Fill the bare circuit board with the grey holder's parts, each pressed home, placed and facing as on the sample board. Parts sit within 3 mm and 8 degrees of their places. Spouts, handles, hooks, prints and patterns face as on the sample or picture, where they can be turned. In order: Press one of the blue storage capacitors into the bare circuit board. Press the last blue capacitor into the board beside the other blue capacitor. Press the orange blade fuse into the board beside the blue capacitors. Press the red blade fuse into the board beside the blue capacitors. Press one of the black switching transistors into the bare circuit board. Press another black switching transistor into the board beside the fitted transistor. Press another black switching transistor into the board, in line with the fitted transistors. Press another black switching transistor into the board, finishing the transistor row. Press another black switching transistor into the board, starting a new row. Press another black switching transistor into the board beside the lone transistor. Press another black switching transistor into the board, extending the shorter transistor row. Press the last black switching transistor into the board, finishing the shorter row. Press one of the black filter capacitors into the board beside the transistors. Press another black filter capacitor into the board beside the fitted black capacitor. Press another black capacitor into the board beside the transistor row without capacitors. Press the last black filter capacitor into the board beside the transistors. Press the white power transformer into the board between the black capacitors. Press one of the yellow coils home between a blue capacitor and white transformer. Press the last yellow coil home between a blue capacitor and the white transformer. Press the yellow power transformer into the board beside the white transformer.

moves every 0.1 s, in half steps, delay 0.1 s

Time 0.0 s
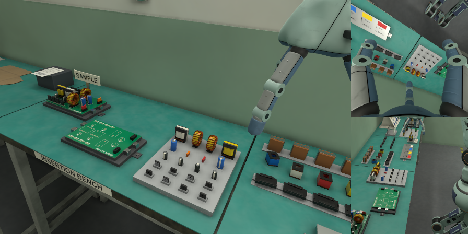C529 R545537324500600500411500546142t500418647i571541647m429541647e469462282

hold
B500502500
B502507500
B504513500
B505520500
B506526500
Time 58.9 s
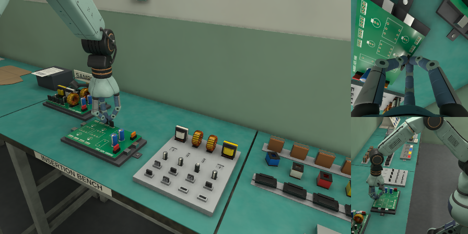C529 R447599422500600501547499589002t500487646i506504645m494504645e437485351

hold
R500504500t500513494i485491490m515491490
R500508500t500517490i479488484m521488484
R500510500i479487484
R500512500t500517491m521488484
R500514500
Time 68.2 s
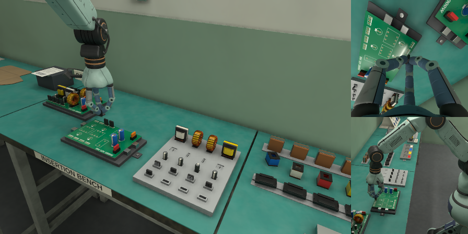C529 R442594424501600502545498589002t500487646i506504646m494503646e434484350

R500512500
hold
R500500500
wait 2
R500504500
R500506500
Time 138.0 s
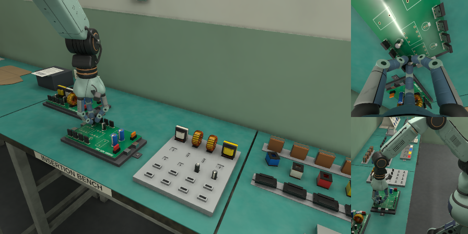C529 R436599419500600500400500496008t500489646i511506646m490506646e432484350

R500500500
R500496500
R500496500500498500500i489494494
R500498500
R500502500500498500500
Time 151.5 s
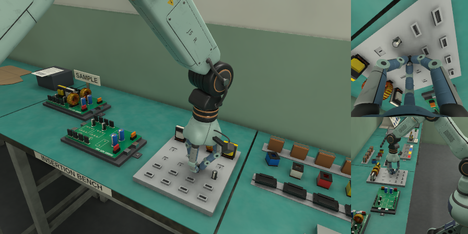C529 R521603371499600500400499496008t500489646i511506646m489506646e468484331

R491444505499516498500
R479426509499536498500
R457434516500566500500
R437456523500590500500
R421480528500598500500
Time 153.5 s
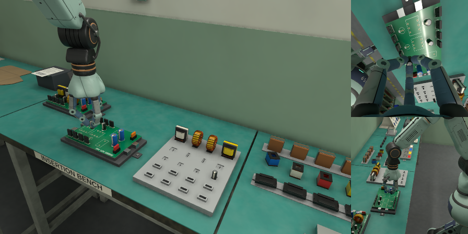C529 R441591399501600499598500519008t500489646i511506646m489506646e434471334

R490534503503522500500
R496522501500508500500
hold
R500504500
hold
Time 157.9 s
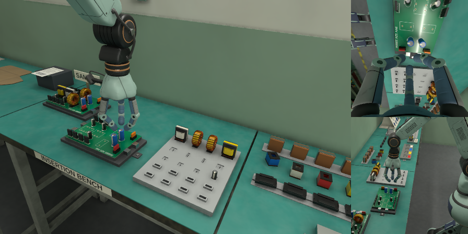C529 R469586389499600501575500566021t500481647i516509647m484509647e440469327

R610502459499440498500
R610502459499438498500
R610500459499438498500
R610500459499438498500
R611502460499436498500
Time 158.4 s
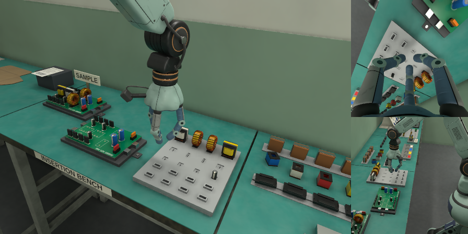C529 R499586377499600500528500596021t500481647i516509647m484509647e450471326

R610514459499434498500
R607530458500432500500
R590550466500430500500
R571562474500430497500
R548558483500446497500
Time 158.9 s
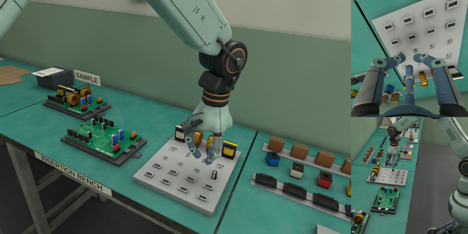C529 R526594367499600500467500594021t500481647i516509647m484509647e466480327

R528546491500466497500
R512530496499482498500
R503518500
hold
hold
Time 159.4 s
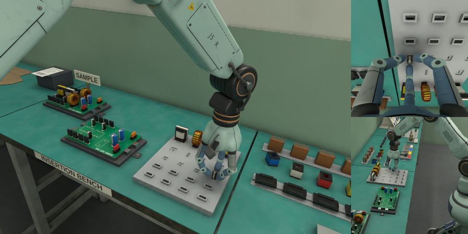C529 R532603365500600499446501584021t500481647i516509647m484509647e474487329

R500500500
hold
Rt500506500i495497500m505497500
hold
R500502500t500506500i495497500m505497500
Rt500502499i497499499m503498499
Rt500505497i494497496m507496496
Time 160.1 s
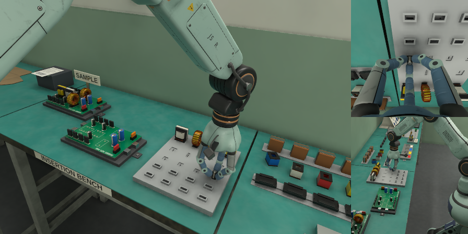C529 R532603365500600499446501584011t500487647i512507647m488507647e474487329

Rt500507496i490494494m510494494
Rt500508496i489494494m511494493
R500498500
R500488500
R497472500
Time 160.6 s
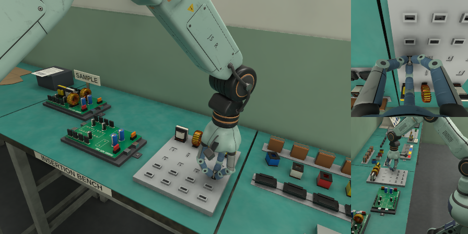C529 R532603365500600499446501584008t500488646i511506646m489506646e474487329

R488446504500502500500m510495495
R473428511500504500500
R446434521500506500500
R420456531500508500500
R400480541
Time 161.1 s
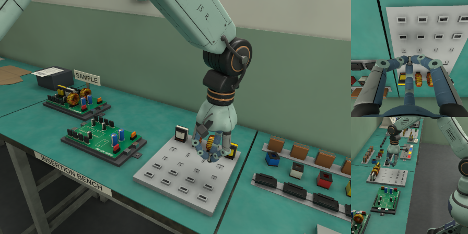C529 R525589368501600500448501586008t500488646i511506646m489506646e465479327

R386494545
R380500547
R377500549500498503500
R381500549500496503500
R378500548500496503500
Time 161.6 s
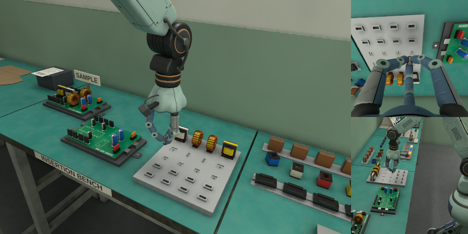C529 R495587380501600499450501587008t500488646i511506646m489506646e450472327

R378500548501496502500
R380500547501494502500
R378500548501494502500
R379500550500494503500
R379500550500494503500
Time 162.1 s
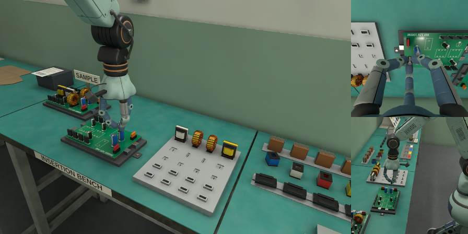C529 R462587392501600499446501584008t500488646i511506646m489506646e439469329

R381504549501494502500
R399518540501500502500
R422532532501504502500
R447544523500506503500
R468546514i491494494m511495494
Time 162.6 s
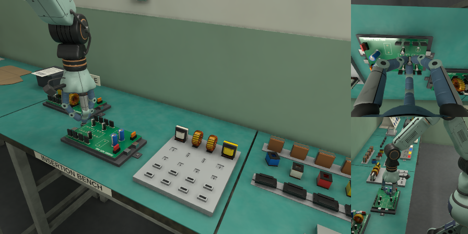C529 R433590403500600499445501583008t500488646i511506646m489506646e431472337

R486534505
R498520501
R500510500
R500506500
hold
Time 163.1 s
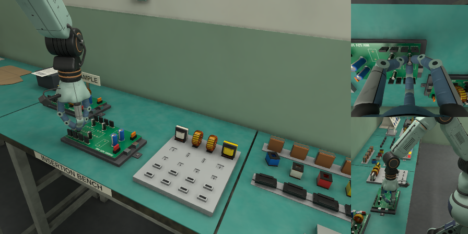C529 R429598405499600499446501584008t500488646i511506646m489506646e430476342

hold
hold
R503502500
R503504500500498500500
R503504500
R500506500
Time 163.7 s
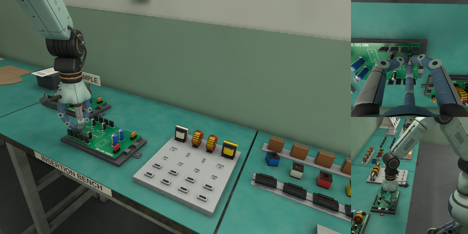C529 R429599405499600499445501584008t500488646i511506646m489506646e430476343

R500506500
R500506500
hold
hold
hold
R500504500t500513493i484491490m517491489
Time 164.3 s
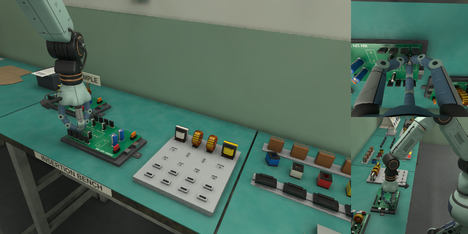C529 R429600405499600499445501584008t500488646i511506646m490506646e430477343

R500510500t500519489i476486484m524487483
R500514500t500519489i476486483m525486482
R502516499
R500510500
R500504500m524487483
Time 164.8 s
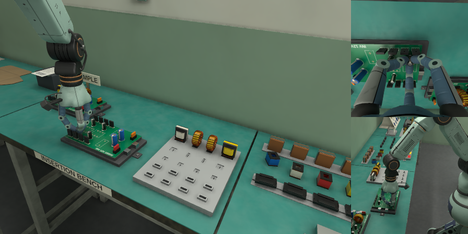C529 R429601405499600499445500584006t500490645i511505645m491505645e430478344

R500500500
R500498500
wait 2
Rt500510495i487493492m513493492
Rt500500499i499500500m501500500
Rt500498500i502501500m498501500
Rt500498500i502501500m498501500
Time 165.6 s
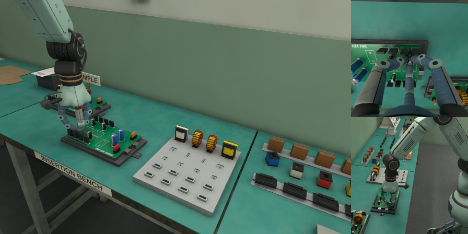C529 R429601405499600499445501584009t500488646i512506646m489506646e430477344

hold
Rt500499500
Rt500495500i504503500m495503500
R500494500t500483500i514508500m485509500
R503484500500502500500t500484501i513508501
R513468500500516500500t500488501m489506501
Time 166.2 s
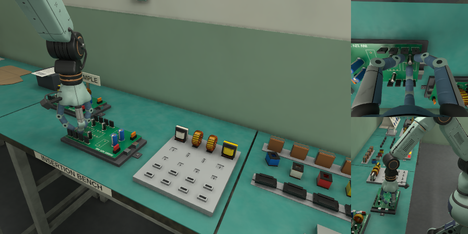C529 R429600405499600499445501584031t500476646i521511646m480511646e430477343

R528456501499536498500
R557462502499564498500i502502500
R584476504502590499500m499501500
R608488506500606497500
R622496505499610498500
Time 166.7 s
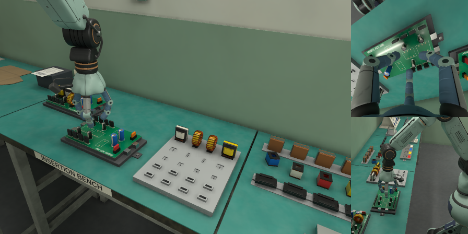C529 R444591406500600499499501600047t500468647i528516647m473516647e434474339

R626500504499608498500
R632500505500610497500
R630500506500608497500
R628502505500606497500
R629502504500606497500
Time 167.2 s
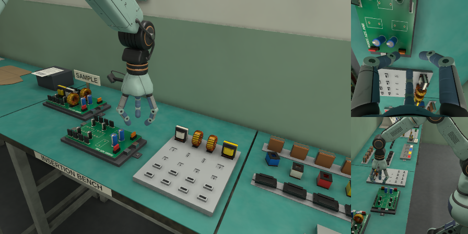C529 R479591407499600499585501553048t500468647i528516647m472516647e447480342

R625502505500604497500
R605510502500598497500
R582522502500590497500
R555530503500568497500
R534530502502542499500
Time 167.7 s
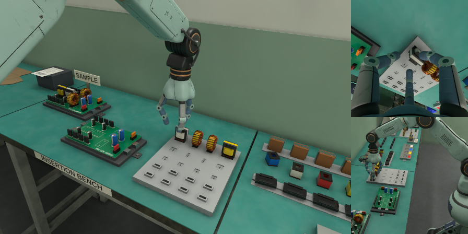C529 R507594408499600499594500466048t500468647i528516647m472516647e461491346

R516522501502520499500
R503514500
hold
hold
R500500500
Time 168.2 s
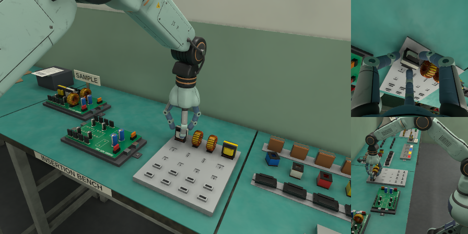C529 R510598409500600500589500454048t500468647i528516647m472516647e464495347

hold
Rt500506500i495497500m504497500
Ri491495500
R500502500t500506500i496497500m504498500
Rt500505500i495497500m505498500
Rt500504498i495497498m505498498
Rt500511495i484491493m515491493
